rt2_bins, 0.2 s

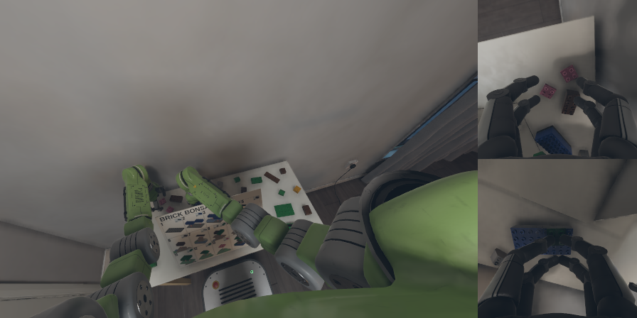R 480 74 74, 1 1 -100, -38 92 1, 6, tips 18 -11 147, 18 12 147, -18 8 144, -18 -4 144. L 551 274 69, -1 0 -100, 98 -21 -1, 57, tips 18 37 147, 18 -37 146, -18 -37 146, -18 37 146. Base. Camera 105 -19 907, 57 -17 -81, -29 -96 0

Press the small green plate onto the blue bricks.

0 125 138 122 127 128 130 255 128 127 129 128 129 128 128 129 128 128 128 128 128 128 128 128 128 128 139 128 128 128 128 128 128 128 128 128 128 128 128 128 128 128
